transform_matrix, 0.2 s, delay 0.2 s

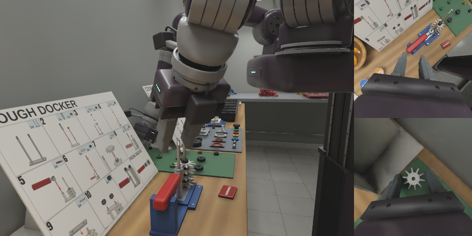R 535 -44 28, 36 39 -85, 74 -68 1, 64. L 311 346 214, 30 -44 -84, -83 -55 -1, 33. Base. Camera 246 719 326, 16 -97 -19, -99 -16 -2
right matrix: 0.570 0.737 0.363 0.535 0.626 -0.675 0.389 -0.044 0.532 0.006 -0.847 0.028; gripper: 0.064
left matrix: 0.465 -0.832 0.302 0.311 -0.703 -0.555 -0.445 0.346 0.537 -0.005 -0.843 0.214; gripper: 0.033
base: 0.000 0.000 0.000

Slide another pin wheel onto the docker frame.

right matrix: 0.570 0.737 0.363 0.535 0.626 -0.676 0.389 -0.044 0.532 0.006 -0.847 0.028; gripper: 0.042
left matrix: 0.465 -0.832 0.302 0.311 -0.703 -0.554 -0.445 0.346 0.537 -0.005 -0.843 0.214
